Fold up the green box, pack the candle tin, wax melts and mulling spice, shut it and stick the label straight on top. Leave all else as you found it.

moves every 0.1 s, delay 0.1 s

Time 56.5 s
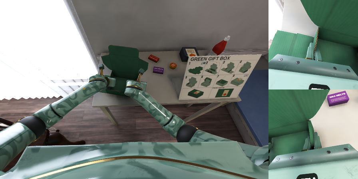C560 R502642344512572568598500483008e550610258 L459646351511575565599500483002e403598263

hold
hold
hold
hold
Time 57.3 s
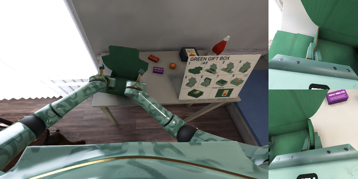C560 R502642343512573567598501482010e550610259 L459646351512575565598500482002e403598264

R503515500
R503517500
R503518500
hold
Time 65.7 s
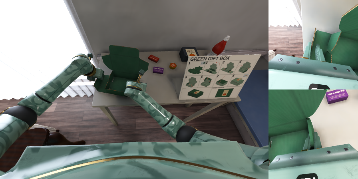C560 R503643343512573567598501481008e549610258 L441639349506594534598501481015e397590271

L501501501500500500485
hold
hold
hold
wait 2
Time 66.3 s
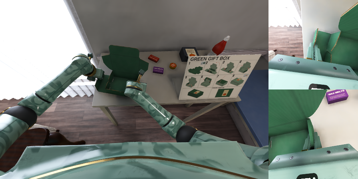C560 R503643343512573567598500481008e549610258 L441638348506594534598501481001e397590270

L501495501
L503487501
L509479500
L516474499
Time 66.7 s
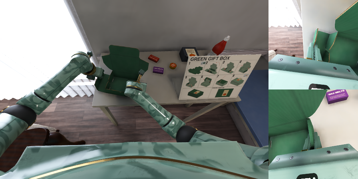C560 R503643343512573567598500481008e550610258 L442634348505594534598501481001e397590271

L524476497
L528481497
L527489497
L521496499
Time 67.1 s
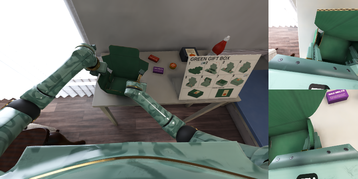C560 R503643343512573567598500481008e550610258 L451624346504594534598502481001e400588276

L512500500
hold
hold
hold
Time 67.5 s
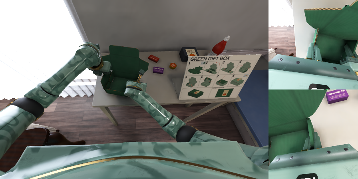C560 R503643343512573567598500481008e550610258 L455623346505594533598502481001e403588278

L500501502500500500500
hold
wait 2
L501501502500500500523
hold
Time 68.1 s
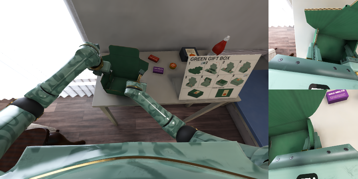C560 R503643343512573567598500482008e550610258 L455623345504594534598502481001e403588278

hold
hold
L498502503499500498500
L492502508499500494500
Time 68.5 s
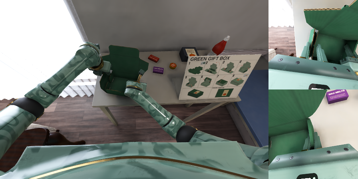C560 R502643343512573567598500482008e550610258 L455622346504594534598502481024e403588278

L484501513498500490500
L474500518497500486500
L469500519497500484500
L467502515497500483500
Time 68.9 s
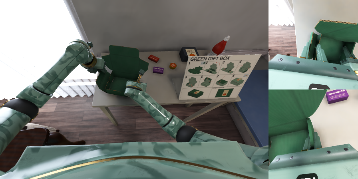C560 R502643343512573567598500482008e549610258 L448622350518593531597488481024e398586276

L468504512497500483500
L469507509496500482500
L473511507496500482511
L482519505497500483500
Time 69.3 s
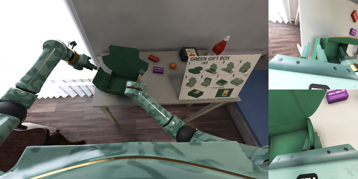C560 R502643343512573567598500482008e550610258 L434624355542587526590461483024e392585272

L494525503497500484518
L508526501497500485500
L521521498498500488512
L533511495498500494500
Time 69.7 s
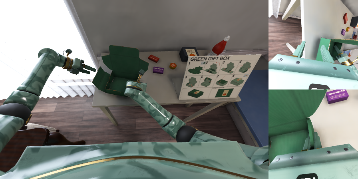C560 R503643343512573567598500482008e550610258 L431633356563574523577439485054e395588272

L539503494499500498496
L539501494500500500500
L535501494500500503488
L531500495500500507500e508507498
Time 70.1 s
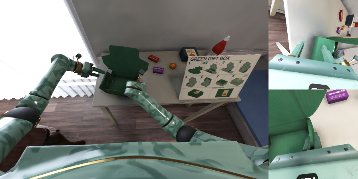C560 R503643343512573567598500482008e550610258 L446635353568570522573434486062e400592270

L528499496502499509494e508507498
L525498497506497510500
L519499498509496511500
L510506500510496513500
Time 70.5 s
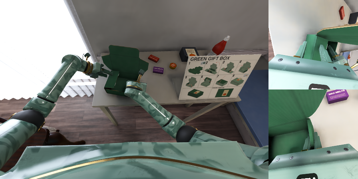C560 R502643343512573567598500482008e549610258 L458633351559576528581443485044e402595268

L505511501510497515497
L502512501509497516500
L500512501509497516497
L499512501510498516500
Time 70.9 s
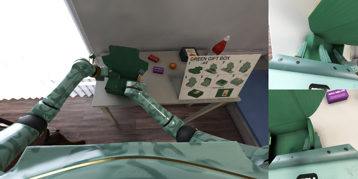C560 R502643343512573567598500482008e549610258 L461635350540581542591464482041e404599265

L498511502511498515496
L498511502511498514500
L498511502511499513496
L498510502511499511500
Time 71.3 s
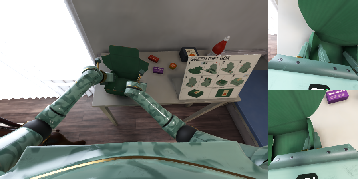C560 R502643343512573567598500482008e549610258 L461639350521579557597487481034e407602261

L497509502509499507489
L494506502
L492505502501500502490
L490504503500499502490
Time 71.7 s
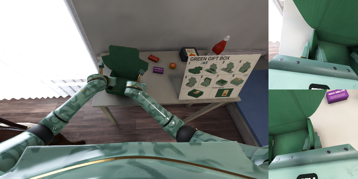C560 R502643343512574567598501482008e549610258 L461641350514573567598499481022e408604257

L491504503499499501491
L492503503499499501491
L492503503499499502492
L493503502500499502493
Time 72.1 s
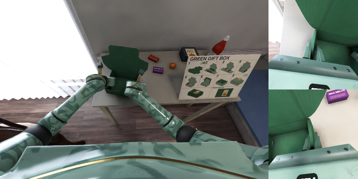C560 R502643343512574567598501482008e549610258 L460641350514573567598499480014e407604257

L493503502500499502493
L494503502499499502494
L494503502499499502494
L494503502499499502494
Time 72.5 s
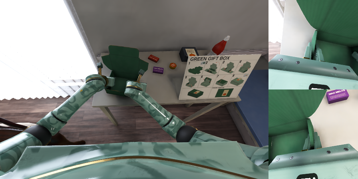C560 R502643343512574567598501482008e549610258 L459641350514573567598499480011e407604257

L494502502500499502495
L495502502
hold
hold
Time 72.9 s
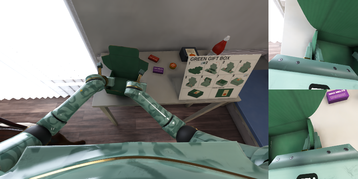C560 R502643343512574567598501482008e549610258 L459641350514573567598499481008e407604257

hold
hold
hold
hold
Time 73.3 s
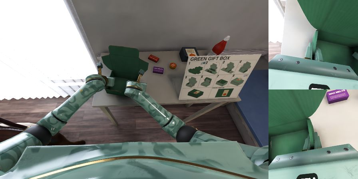C560 R502643343512574567598501482008e549610258 L459641350514573567598499481007e407604256

hold
hold
L496505502
L495509502
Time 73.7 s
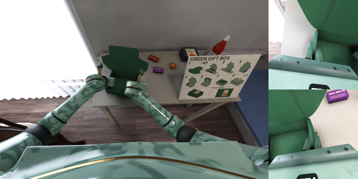C560 R502643343512574567598501482008e549610258 L459641350513573567598500481007e407604256

L495513502
L494516502499500501504
L494517502
hold
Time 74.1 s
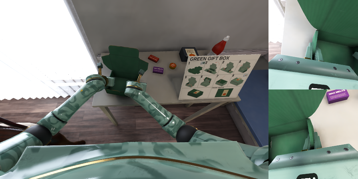C560 R502643343512574567598501482008e549610259 L459642350513573567598500481011e407604257

L495510504
L495512505
L495514505501499501497
L494515505
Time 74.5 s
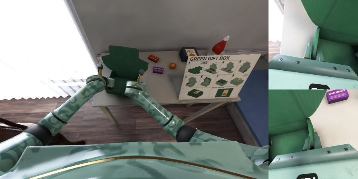C560 R502643343512574567598501482008e549610259 L459644350513574566598500481011e407604257

L494516505
L493517505
hold
hold
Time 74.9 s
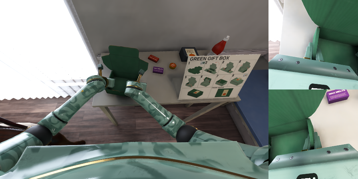C560 R502643344511574567598501482008e549610259 L458645350513574566598499481009e407604257

hold
R502515501 L495513505
R501510501 L497509504
R500506501 L499505503
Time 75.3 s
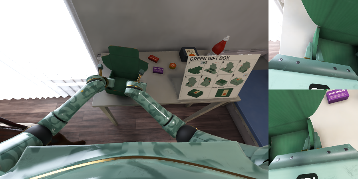C560 R502643343512574567598501482008e549610259 L459645350513575565598500481009e408604257

R499502501501499499518 L500502503503499501517
R499501501 L500501503503499500500
hold
hold
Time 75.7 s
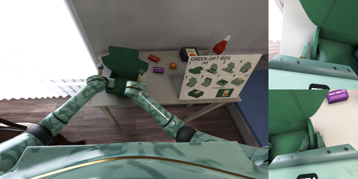C560 R502642342512574567598500482026e549610257 L459644349513575565598500480026e408604256

R500502501
R500501501 L499502501
R500499500499500500500 L499500501
R499494497496501500500 L499495499497500501500
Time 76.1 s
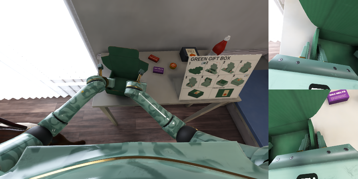C560 R502642342512573567599500483026e550610257 L459644349513574566598500481026e408604255

R498488494494501501504 L499488496493500502505
R498482491490500502500 L498481492490499502500
R497479489487500503500e480496500 L498478490488500503500
R498486493491501502500e494495509 L498485494492500502500
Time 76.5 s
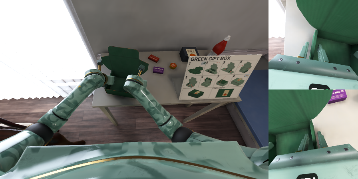C560 R502636339510581557598500482030e545610256 L458638346511582557598500481031e409604258

Re512496516
R501500500500500499503e520496520
R500494496496500500500e508496514 L499493497496500501503
R498484491489501502500e487495506 L498482492490500502504
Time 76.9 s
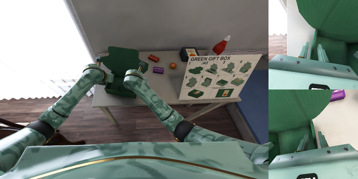C560 R501633338510585552598499482033e547608262 L458635345510585552598500481031e409603260

R497480489488501503500e477495501 L498478491488500503500
R497482491490500502500e476495499 L498481493489500502500
R499489494493500501500 L499488495493500501500
R499496498497500500503 L499496498497500501500
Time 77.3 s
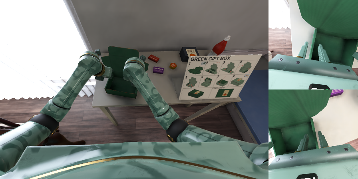C560 R500625334507592538598500482033e540606263 L457626342507592538598500481035e412601266

R500500499
hold
L501500499
hold
hold
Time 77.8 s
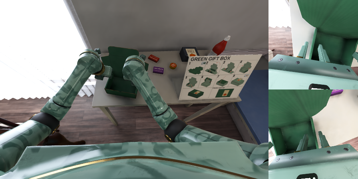C560 R500625334507593537598499482036e538606263 L457626342507593537598501481035e413600267

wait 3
R501499499 L500500498
R501499498 L500499497
hold
hold
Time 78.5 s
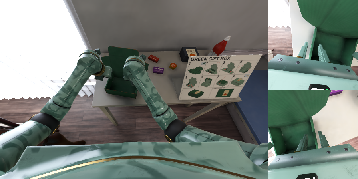C560 R500625333507593537598499482036e538606262 L457626341507593537598501481035e413600267

hold
R509499498499501500507 L492498499499500500500
R519499495498501501525 L483496498497500500503
R531499492497500501500 L472494497496500501500
R541499491497500501521e515508488 L463493497495500501500
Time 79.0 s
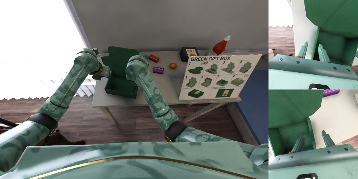C560 R505624332507593536598500481061e538607260 L454625341507593535598500481038e411600267

R547499492496500501500e516507489 L459492496495500501500
R549499495495500500515e512505492 L460492496495500502500
R546499507495501500500e509500505 L469494497496500501500
R541499521494501501504e508494520 L479496499497500501503
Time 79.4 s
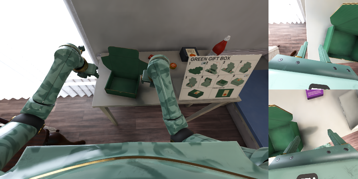C560 R524624329506595530598500481097e545610256 L437622339505596528598501481038e401595265

R529499535494501501500e509487535 L489498499
R517499544495501500500e512482543
R509499548496501500500e514476546
R504499549496501501500e514471545
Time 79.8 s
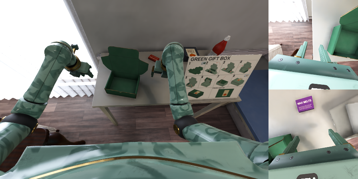C560 R537624344505598522598500480101e549605269 L431620339504597526598501481041e397594265

R503499550497500501500
R503501548497500501500
R502511539498500501500
R502521527
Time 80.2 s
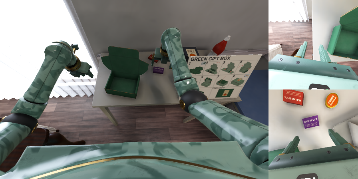C560 R539625365504599515598499480101e554590289 L431620339504597526598501481041e397594265

R502524514501500500500
R502520504
R501512500
hold
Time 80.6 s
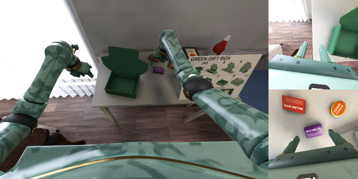C560 R539634373503599514598499480101e555583295 L431620339504597526598501481041e398594265

hold
hold
R499505500500501500500
R499512499
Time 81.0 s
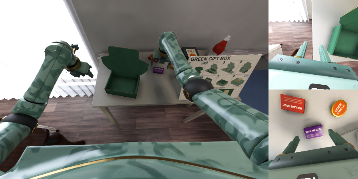C560 R539635373503599514598500479101e556583295 L431620339504597526598501481041e398594265

R499516499
R500518499
R500516500
R500513500
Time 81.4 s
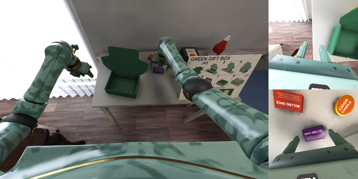C560 R539643373504599514598499479101e555583295 L431620339504597526598501481041e398594265

R500507499
hold
hold
R501500500500500500497
hold
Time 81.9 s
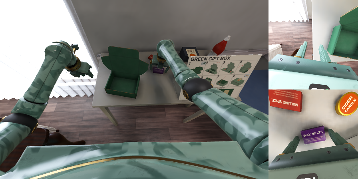C560 R539645373503599514598500479101e555583295 L431620339504597526598501481041e398594265

R500499500
R500499499500500500497
hold
R500500500500500500497
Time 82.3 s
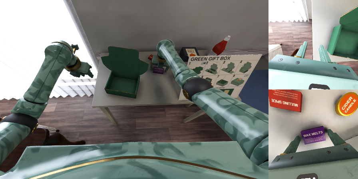C560 R539645373503599514598500479095e555583295 L431620339504597526598501481041e398594265

R500499500
R500499499500500500497
hold
R500500500500500500497
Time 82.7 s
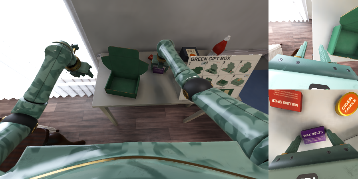C560 R539645373503599514598500479089e555583295 L431620339504597526598501481041e398594265

hold
R500499500500500500497
hold
R500499499500500500497
